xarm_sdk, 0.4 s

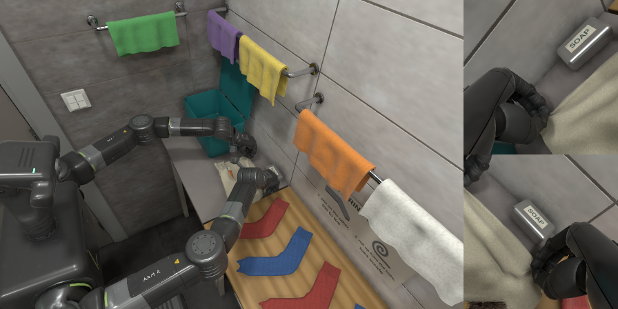R 709 44 877, 3 9 -100, 97 24 5, 0, tips 16 46 121, 21 57 125, 4 55 124, -13 51 121, -27 53 109. L 735 223 876, 6 4 -100, -98 20 -5, 0, tips 15 -49 120, 21 -56 125, 5 -53 123, -12 -51 122, -28 -53 109. Base. Camera 310 -476 1755, 30 61 -73, 90 -44 0
right.set_servo_cartesian([709.1, 43.8, 876.6, 177.1, -4.9, 104.2])
right.set_gripper_position(0)
right.move_thumb(15.6, 46.5, 121.2)
right.move_index(21.2, 56.7, 125.0)
right.move_middle(3.6, 54.7, 124.5)
right.move_ring(-12.8, 51.2, 121.2)
right.move_little(-27.3, 53.1, 109.4)
left.set_servo_cartesian([735.3, 223.2, 876.5, -177.4, 3.0, -101.6])
left.set_gripper_position(0)
left.move_thumb(15.2, -48.9, 120.1)
left.move_index(20.5, -56.0, 124.9)
left.move_middle(4.7, -52.5, 123.5)
left.move_ring(-12.2, -51.2, 121.9)
left.move_little(-27.7, -53.4, 109.4)
base.move(0.0, 0.0, 0.0)

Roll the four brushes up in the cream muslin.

right.set_servo_cartesian([700.0, 43.3, 893.8, 177.2, -4.9, 104.2])
right.move_thumb(17.0, 56.0, 116.8)
right.move_index(20.3, 46.7, 121.0)
right.move_middle(4.1, 52.5, 123.5)
right.move_little(-27.2, 53.0, 109.4)
left.set_servo_cartesian([723.6, 223.3, 896.0, -177.1, 3.2, -101.6])
left.move_thumb(17.0, -55.9, 117.0)
left.move_index(19.9, -46.0, 120.9)
left.move_middle(4.8, -50.6, 122.5)
left.move_ring(-12.2, -51.1, 121.9)
